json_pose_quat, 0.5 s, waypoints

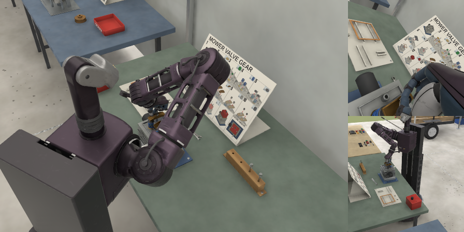R 395 33 189, 0 0 -100, 100 -6 0, 0, tips 15 33 90, 17 40 91, 5 37 57, -8 34 51, -17 33 46. Base. Camera -377 -467 1080, 62 34 -70, 49 -87 1
{"arm": {"position": [0.395, 0.033, 0.189], "rotation": [0.001, -0.728, -0.686, -0.002], "gripper": 0.000, "thumb": [0.015, 0.033, 0.090], "index": [0.017, 0.040, 0.091], "middle": [0.005, 0.037, 0.057], "ring": [-0.008, 0.034, 0.051], "little": [-0.017, 0.033, 0.046]}, "base": [0.000, 0.000, 0.000]}

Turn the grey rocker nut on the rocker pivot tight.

{"arm": {"position": [0.395, 0.027, 0.188], "rotation": [-0.007, -0.982, -0.190, 0.001], "thumb": [0.016, 0.043, 0.085], "index": [0.018, 0.033, 0.087], "middle": [0.005, 0.038, 0.052], "ring": [-0.008, 0.035, 0.048], "little": [-0.017, 0.034, 0.043]}}
